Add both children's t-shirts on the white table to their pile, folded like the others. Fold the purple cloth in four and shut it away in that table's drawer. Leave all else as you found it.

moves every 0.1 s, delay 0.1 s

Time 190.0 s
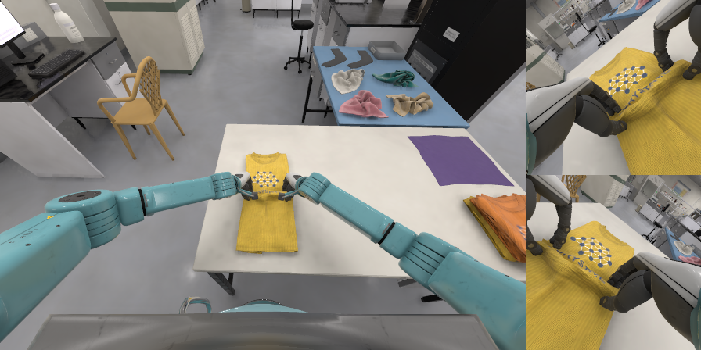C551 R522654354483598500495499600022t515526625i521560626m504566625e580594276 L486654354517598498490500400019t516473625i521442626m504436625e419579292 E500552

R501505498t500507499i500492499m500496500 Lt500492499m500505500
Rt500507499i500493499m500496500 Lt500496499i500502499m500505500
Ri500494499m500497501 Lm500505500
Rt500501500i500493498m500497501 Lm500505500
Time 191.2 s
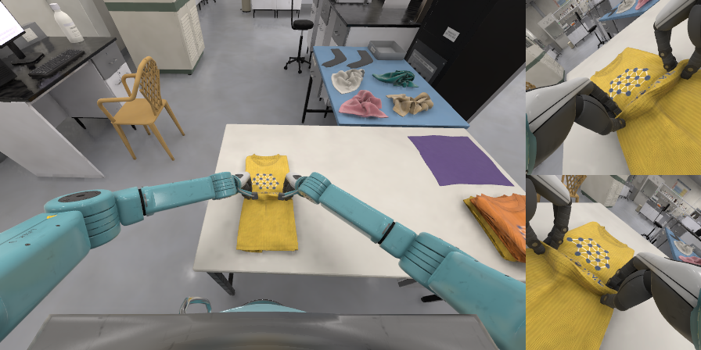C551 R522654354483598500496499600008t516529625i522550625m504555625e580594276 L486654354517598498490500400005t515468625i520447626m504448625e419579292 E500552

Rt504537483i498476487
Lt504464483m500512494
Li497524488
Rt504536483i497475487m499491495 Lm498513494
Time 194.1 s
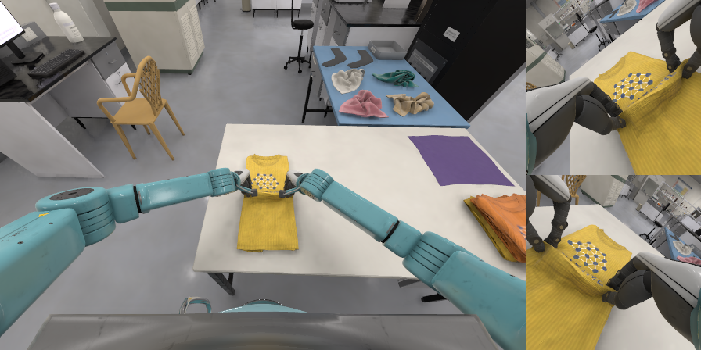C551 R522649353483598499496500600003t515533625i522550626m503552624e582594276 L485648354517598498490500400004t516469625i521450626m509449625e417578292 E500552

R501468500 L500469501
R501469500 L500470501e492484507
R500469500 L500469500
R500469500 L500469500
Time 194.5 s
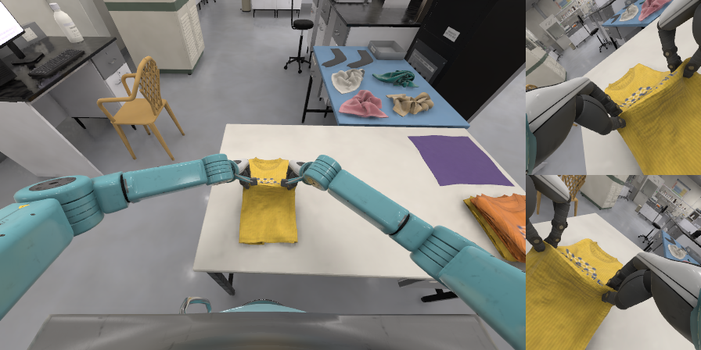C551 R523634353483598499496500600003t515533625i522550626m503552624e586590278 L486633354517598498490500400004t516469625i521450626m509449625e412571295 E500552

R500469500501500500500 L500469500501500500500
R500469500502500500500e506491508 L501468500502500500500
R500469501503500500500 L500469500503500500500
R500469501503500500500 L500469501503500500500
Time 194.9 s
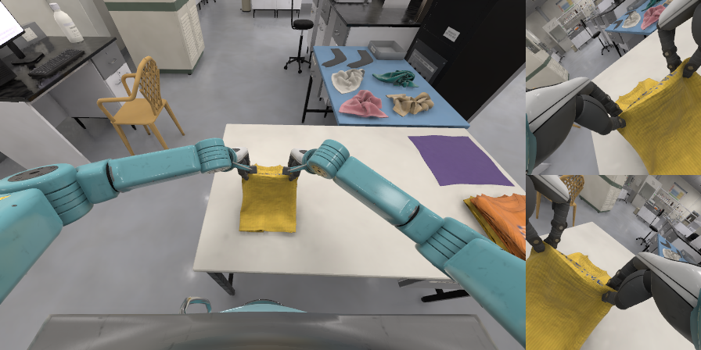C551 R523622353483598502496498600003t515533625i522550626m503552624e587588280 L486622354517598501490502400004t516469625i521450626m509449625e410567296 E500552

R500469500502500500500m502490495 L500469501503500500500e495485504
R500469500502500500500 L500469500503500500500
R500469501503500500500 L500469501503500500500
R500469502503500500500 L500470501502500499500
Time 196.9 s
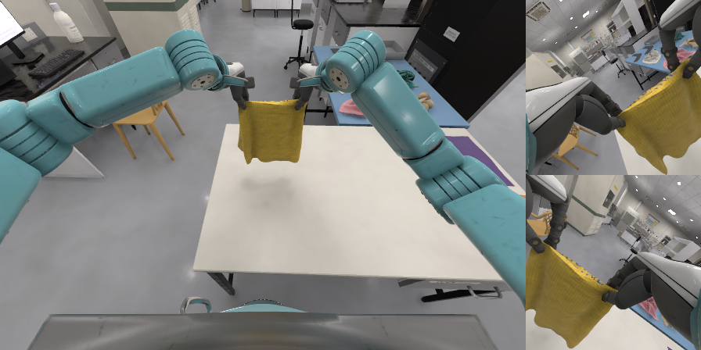C551 R523571374482595524496475597003t516534625i522550626m506553624e583567299 L486570375520595524491526404003t516468625i521450626m509449625e411544304 E500552

hold
hold
hold
hold
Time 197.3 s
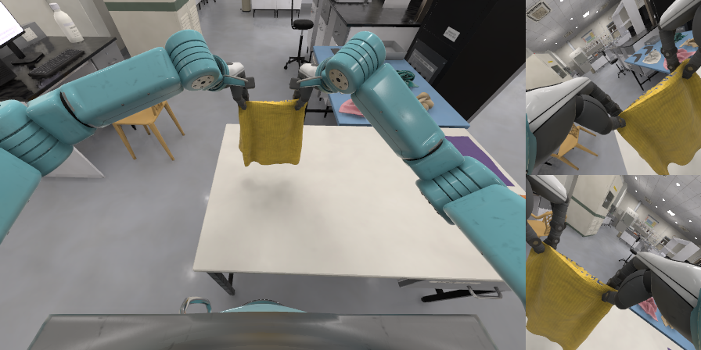C551 R523571374482595525496474597003t516534625i522550626m506553625e583567299 L486570375520595524491526404003t516468625i521450626m509449625e411544304 E500552

hold
hold
hold
hold
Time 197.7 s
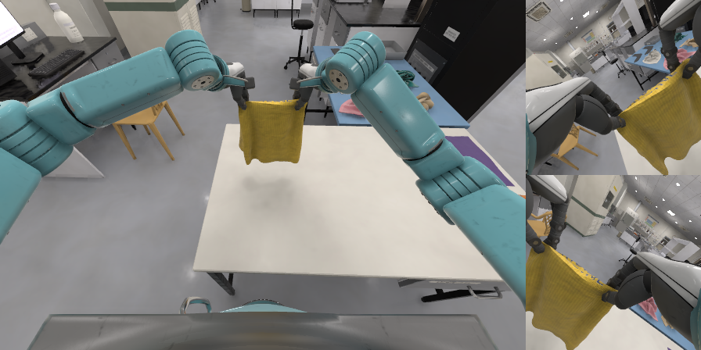C551 R523571374482595525496474597003t516534625i522550626m506553625e583567299 L486570375520595524491526404003t516468625i521450626m509449625e411544304 E500552

hold
hold
hold
hold
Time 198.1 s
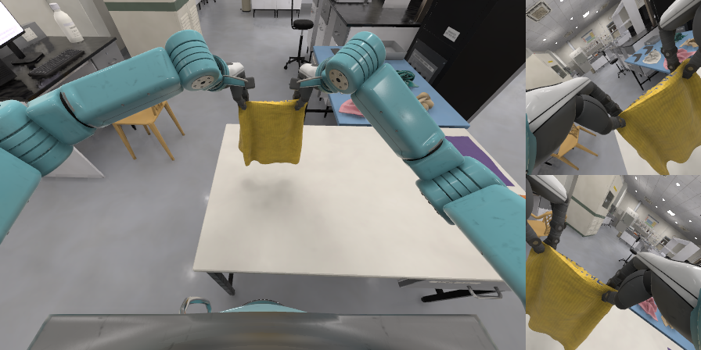C551 R523571374482595525496474597003t516534625i522550626m506553625e583567299 L486571375520595524491526404003t516468625i521450626m509449625e411544304 E500552

hold
hold
B500498500
B499493500
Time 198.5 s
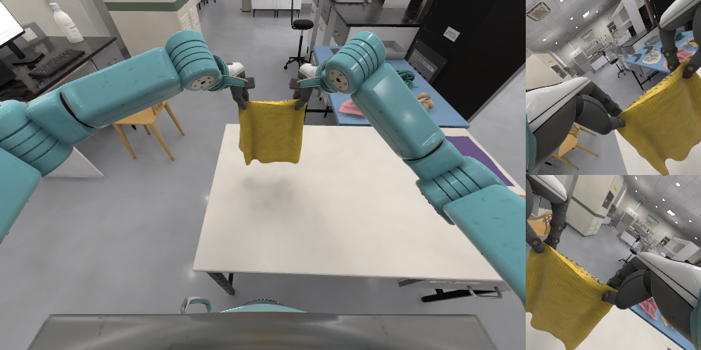C551 R523571374482595525496474597003t516534625i522550626m506553625e583567299 L486571375520595524491526404003t516468625i521450626m509449625e411544304 E500552

B499487500
B498481500
B498475499
B497469499
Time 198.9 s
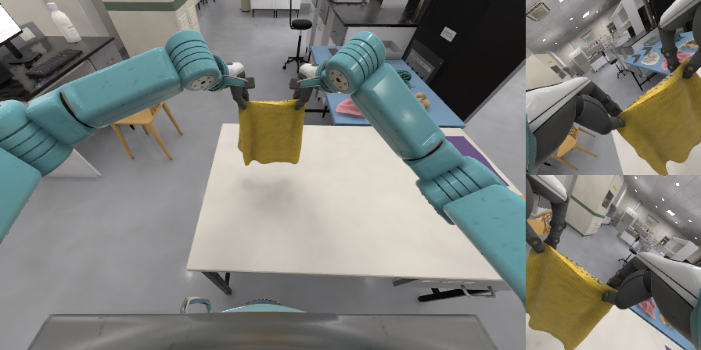C551 R523571374482595525496474597003t516534625i522550626m506553625e582567299 L486571375520595524491526404003t516468625i521450626m509449625e410544304 E500552

B497464500
B496460500
B496456500
B495451500
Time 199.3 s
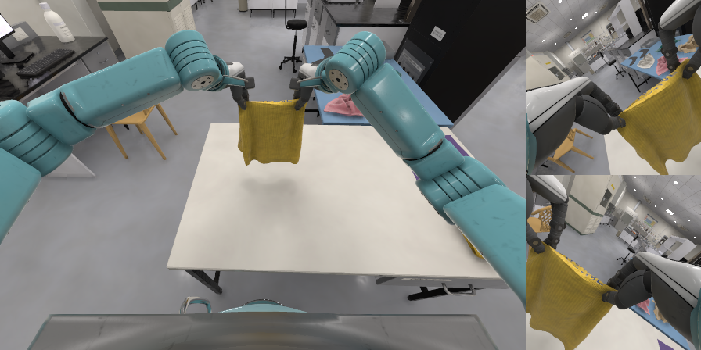C551 R523571374482595525496474597003t516534625i522550626m506553625e581567299 L486571375520595524491526404003t516468625i521450626m509449625e409544304 E500552

B495447499
B495443499
B495439499
B494436500
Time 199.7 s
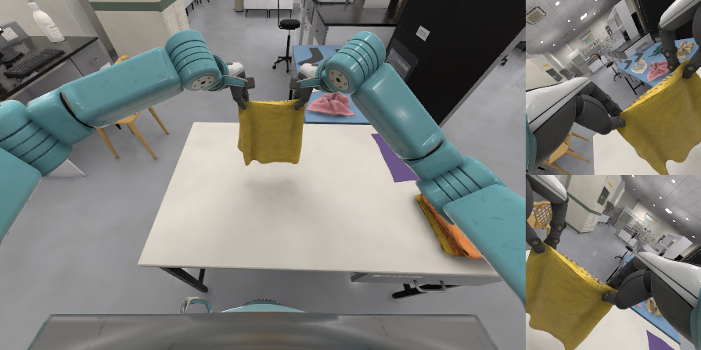C551 R523571374482595525496474597003t516534625i522550626m506553625e580567299 L486570375520595524491526404003t516468625i521450626m509449625e408544305 E500552

B494434500
B493432500
B493430499
B493429499
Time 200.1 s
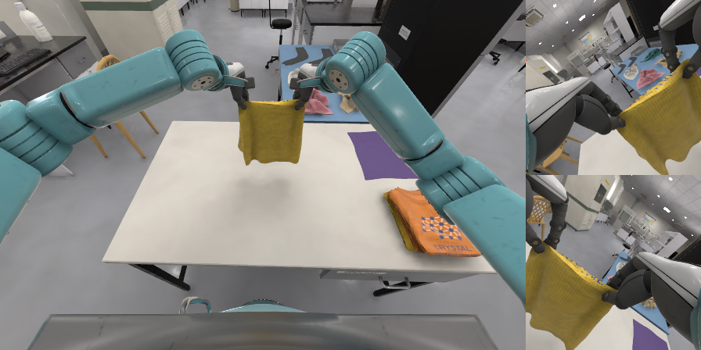C551 R523571374482595525496474597003t516534625i522550626m506553625e579567299 L486571375520595524491526404003t516468625i521450626m509449625e407544305 E500552

B494428499
B494428499
B493428500
B493428500
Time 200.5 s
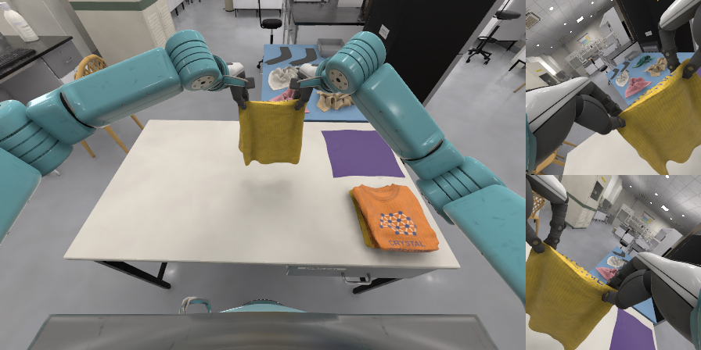C551 R523571374482595525496474597003t516534625i522550626m506553625e579567299 L486571375520595524491526404003t516468625i521450626m509449625e407544305 E500552

L500499499 B493429499
B494430499
R500500500 B494432499
B494435500
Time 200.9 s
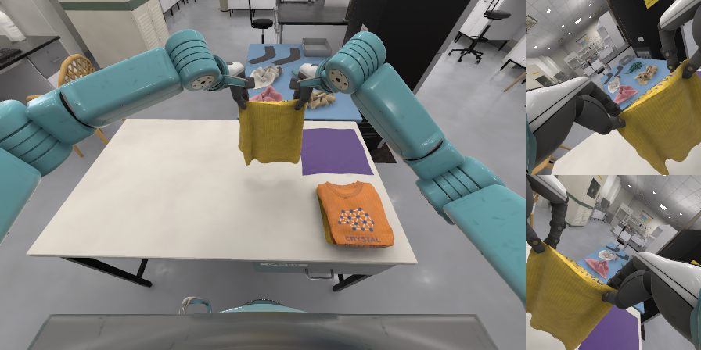C551 R523571374482595525496474597003t516534625i522550626m506553625e579567299 L486570375520595524491526404003t516468625i521450626m509449625e407544305 E500552

B494437500
B494440500
B495444499
B495448499
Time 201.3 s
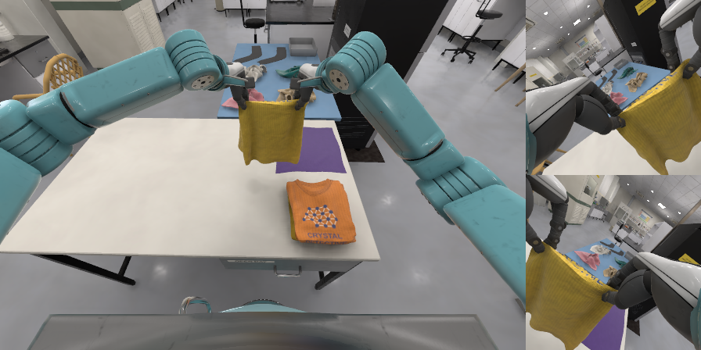C551 R523571374482595525496474597003t516534625i522550626m506553625e580567299 L486570375519595524491526404003t516468625i521450626m509449625e408544305 E500552

B496452499
B496457500
B496461500
B497466500
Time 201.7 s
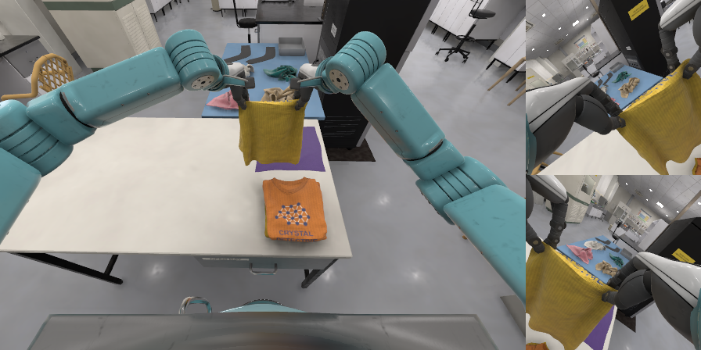C551 R523571374482595525496474597003t516534625i522550626m506553625e581567299 L486570375519595524491526404003t516468625i521450626m509449625e409544305 E500552

B498471500
B498477500
B498483500
B499488500
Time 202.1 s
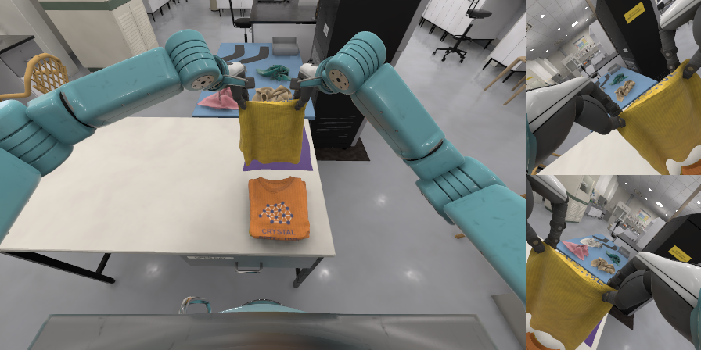C551 R523571374482595525496474597003t516534625i522550626m506553625e582567299 L486570375519595524491526404003t516468625i521450626m509449625e410544304 E500552

B499494500
hold
hold
hold
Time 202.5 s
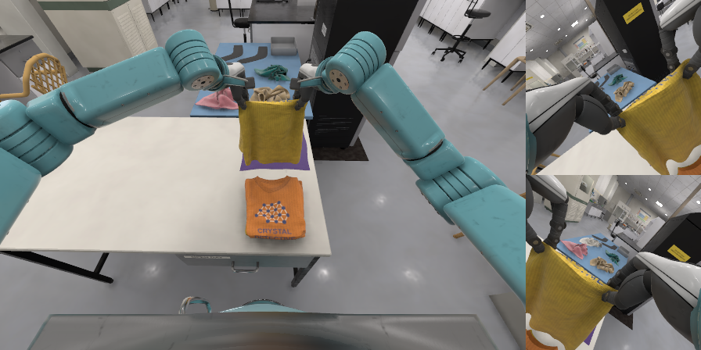C551 R523571374482595525496474597003t516534625i522550626m506553625e583567299 L486570375520595524491526404003t516468625i521450626m509449625e411544304 E500552

hold
hold
hold
hold
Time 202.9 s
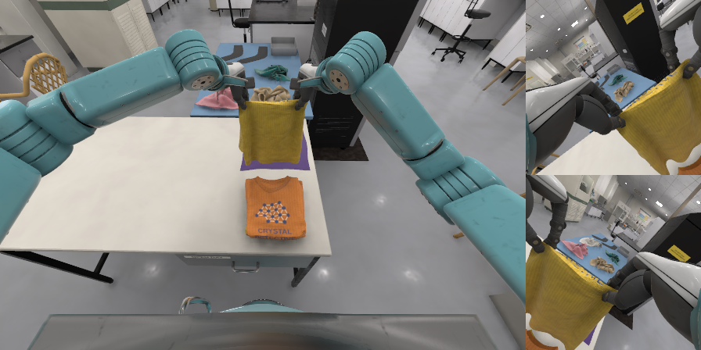C551 R523571374482595525496474597003t516534625i522550626m506553625e583567299 L486570375520595524491526404003t516468625i521450626m509449625e411544304 E500552

hold
hold
hold
hold
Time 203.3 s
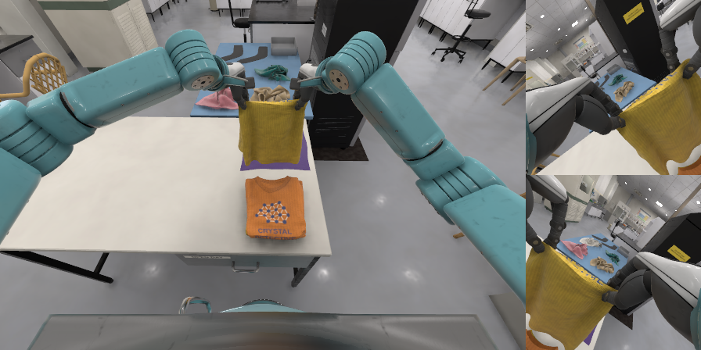C551 R523571374482595525496474597003t516534625i522550626m506553625e583567299 L486570375520595524491526404003t516468625i521450626m509449625e411544304 E500552

hold
hold
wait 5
R501503503 L501503503
R503506507 L503506507
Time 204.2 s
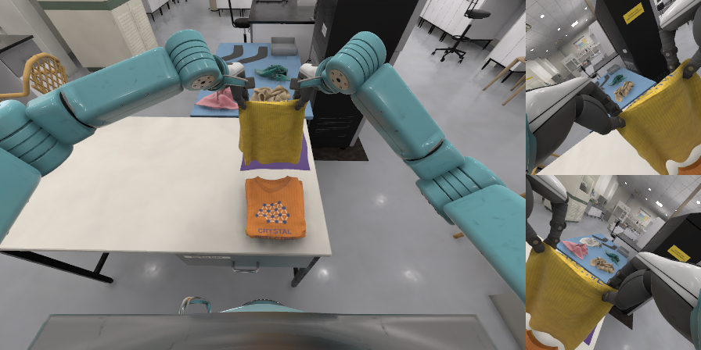C551 R523571374482595525496474597003t516534625i522550626m506553625e583567299 L486570375520595524491526404003t516468625i521450626m509449625e411544304 E500552

R505511512500499500500 L505511510
R507514514 L507514512500499500500
R507517513500498500500 L507518511
R507518511501498501500 L507519509500499500500
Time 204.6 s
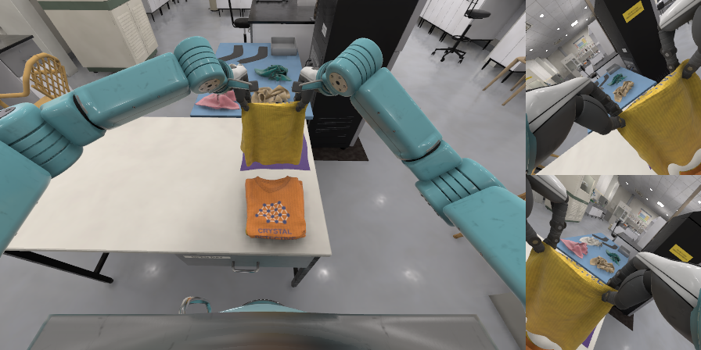C551 R525575378482595524496475597003t516534625i522550626m506553625e583568298 L488574379519595524491526404003t516468625i521450626m509449625e415546305 E500552

R505520508 L505521506500499500500
R504522503501499500500 L504522502
R501521495501499500500 L502521495502499500500
R500518488502499500500 L500518488
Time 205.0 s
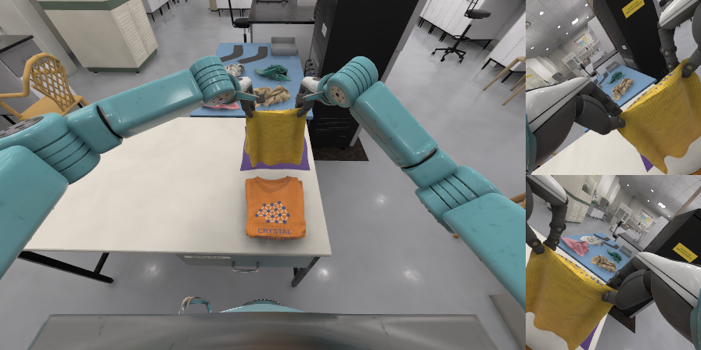C551 R527583381481595525494474596003t516534625i522550626m506553625e584571296 L490583382519595524493526404003t516468625i521450626m509449625e418551306 E500552

R499516484503500500500 L499516484503500499500
R499515482503500500500 L499515482503500499500e489509494
R499514481503500501500 L499514480503500500500
R500512480503500501500 L500512480503500500500
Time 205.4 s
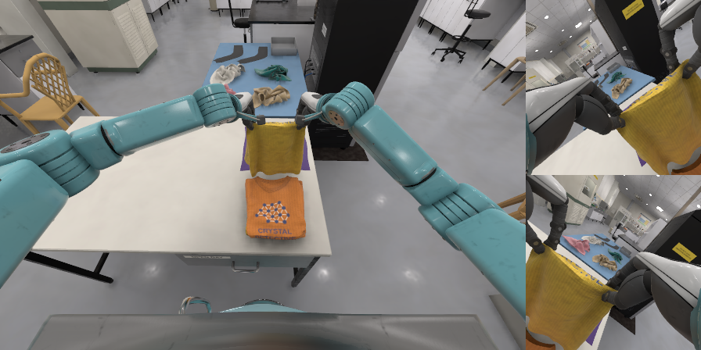C551 R527590376481594528493470595003t516534625i522550626m506553625e588577291 L490590376520594528493530405003t516468625i521450626m509449625e415556303 E500552

R501511479504500500500 L500511479503500500500
R500511479504500500500 L500511479503500500500
R499512479503500500500 L500511479503500500500
R499512479503499500500e510508483 L500512480503500500500
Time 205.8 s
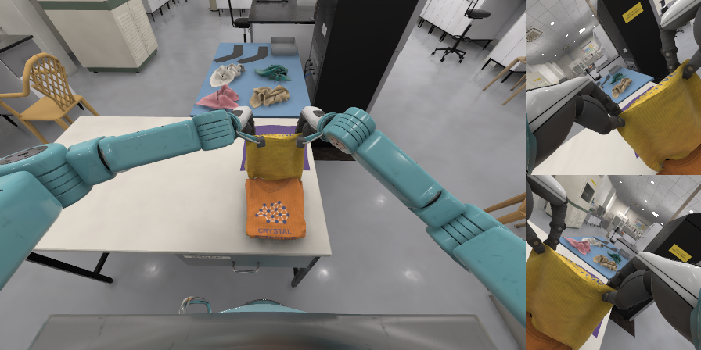C551 R527595367480592533494465594003t516534624i522550626m506553625e591583283 L490595367519593533494534406002t516467625i521450626m508450625e411560300 E500552

R500513480503499500500e510508483 L500513480504500500500
R501513481504500501500e508510482 L500514480504500500500
R500514481504500501500e506511481 L500514481503500499500
R500514481504500500500 L500514482503500499500
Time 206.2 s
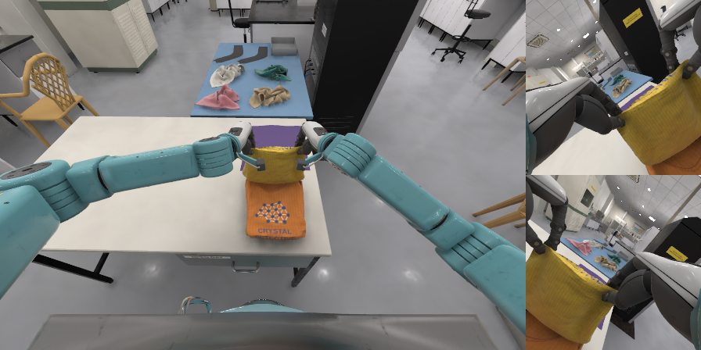C551 R527600359480591537493461592003t516534624i522550626m506553625e595587276 L490600359520591538494539408002t516467625i521450626m508450625e409566296 E500552

R500515481503500500500 L500515481504500500500
R500515482503500500500 L500515481504500500500
R500515482504500500500 L500515482504500500500
R500515482504500500500 L500515482503500500500e497510491
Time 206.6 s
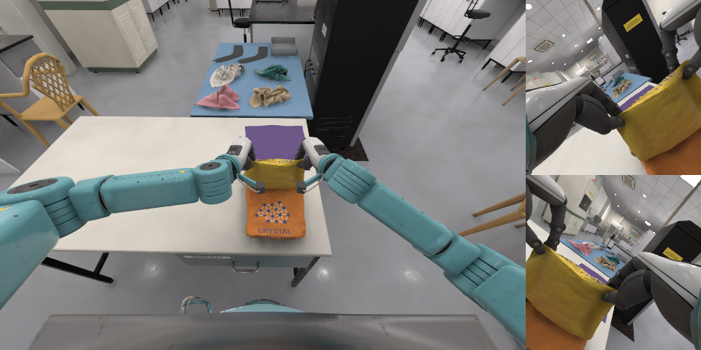C551 R527607351479588543494455589003t516534624i522550626m506553625e598592265 L490607350520588543494545411002t516467625i521450626m508449625e407573291 E500552

R500516482504500500500 L500515482503500500500e498509492
R500515482504500500500i496474486 L500515482504500500500
R500515481504500500500 L500515482504500500500
R500515481503500500500 L500515481504500500500t504463483
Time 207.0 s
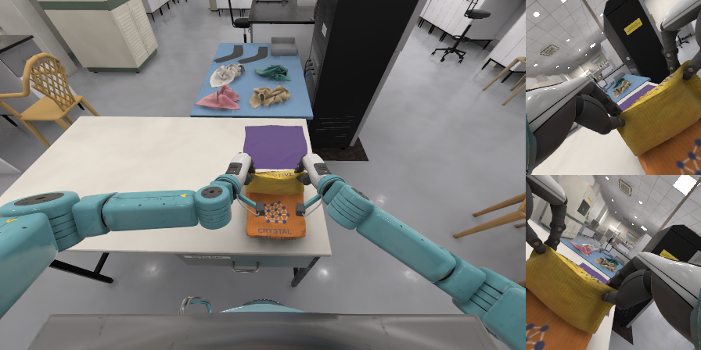C551 R527613344479586547494451587003t516534624i522550626m506553625e598595258 L490612344520586547494549413002t516467624i521450626m508449625e406577288 E500552

R500515482503500501500 L499515481503500500500
R500515482504500501500 L499515481503500500500
R500515482504500500500e501504479 L500514482504500499500
R499515481504500500500e501503480 L500515482504501499500
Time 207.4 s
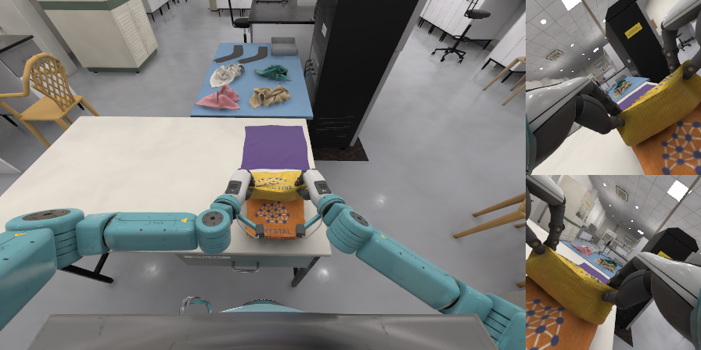C551 R527619336479583551494446584003t516534624i522550626m506553625e599598248 L490618336520583551494553416002t516466625i522449626m509449626e406582283 E500552

R500514481504500500500e500503478 L500514482504500500500
R500514480504500500500 L500514481504500500500
R500513481504500501500 L500513480504500500500e502509490
R500513480505500501500 L500513479505500500500e502509490
